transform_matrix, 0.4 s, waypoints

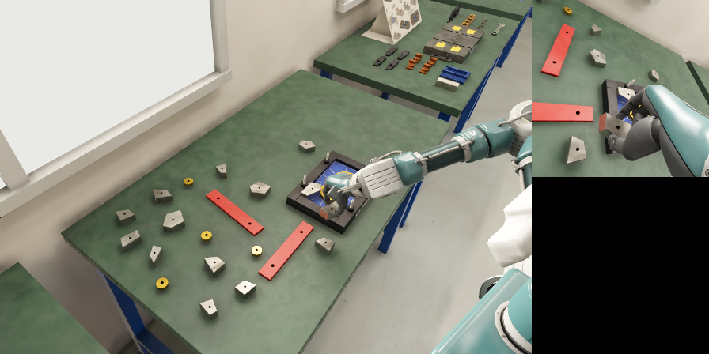R 500 -179 961, 2 5 -100, 97 -23 1, 13, tips 15 28 124, 16 68 125, 7 45 63, -10 43 56, -22 42 51. Base. Camera 99 374 1696, 56 -45 -69, -61 -79 2
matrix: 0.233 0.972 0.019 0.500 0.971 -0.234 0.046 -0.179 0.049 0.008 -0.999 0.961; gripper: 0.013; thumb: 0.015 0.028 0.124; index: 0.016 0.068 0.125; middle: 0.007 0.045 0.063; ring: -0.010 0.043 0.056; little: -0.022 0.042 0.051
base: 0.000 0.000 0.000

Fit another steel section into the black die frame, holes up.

matrix: 0.684 0.728 0.039 0.533 0.727 -0.685 0.037 -0.260 0.054 0.003 -0.999 0.962; gripper: 0.000; thumb: 0.018 0.049 0.117; index: 0.018 0.048 0.119; ring: -0.010 0.042 0.056; little: -0.021 0.041 0.051
